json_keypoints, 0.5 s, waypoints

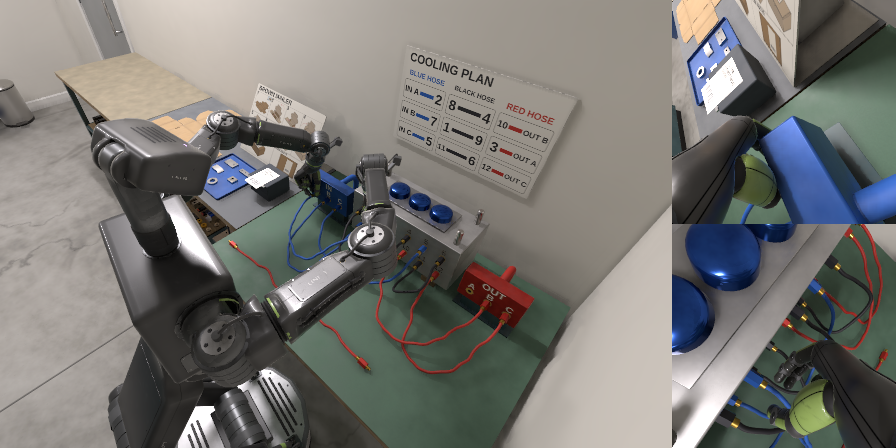R 571 27 169, -5 53 -85, 17 -83 -53, 26, tips 15 26 124, 24 67 126, 6 68 126, -10 40 66, -22 39 60. L 557 312 91, 2 -34 -94, 21 -92 34, 9, tips 12 -35 124, 24 -60 126, 4 -58 125, -10 -43 56, -22 -42 51. Base. Camera 15 -544 922, 43 57 -70, 81 -59 2
{"right": {"points": [576.7, -36.4, 270.0, 567.0, 46.7, 180.9, 574.8, 8.2, 156.2], "thumb": [15.4, 26.1, 124.5], "index": [23.9, 67.3, 125.7], "middle": [6.3, 67.7, 125.5], "ring": [-10.1, 40.1, 65.7], "little": [-21.6, 39.0, 59.7]}, "left": {"points": [555.5, 353.1, 203.8, 560.5, 298.4, 96.1, 554.3, 325.1, 86.2], "thumb": [11.6, -34.8, 123.8], "index": [23.9, -59.7, 125.7], "middle": [3.9, -58.2, 125.4], "ring": [-10.2, -42.7, 56.0], "little": [-22.0, -42.1, 50.9]}, "base": [0.0, 0.0, 0.000]}

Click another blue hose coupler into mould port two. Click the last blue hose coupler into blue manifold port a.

{"right": {"points": [604.2, -31.2, 247.1, 594.8, 51.8, 157.8, 602.5, 13.4, 133.3], "thumb": [15.6, 25.8, 124.2], "index": [23.2, 67.5, 125.2], "ring": [-10.2, 40.1, 65.6], "little": [-20.8, 38.8, 59.0]}, "left": {"points": [557.6, 354.0, 204.3, 561.8, 303.5, 95.1, 557.6, 321.9, 88.3], "thumb": [18.8, -62.8, 111.5], "index": [21.5, -44.3, 119.5], "middle": [4.8, -43.2, 117.6], "ring": [-10.6, -42.2, 55.8], "little": [-20.8, -40.3, 52.3]}, "base": [-0.1, 0.0, -0.001]}
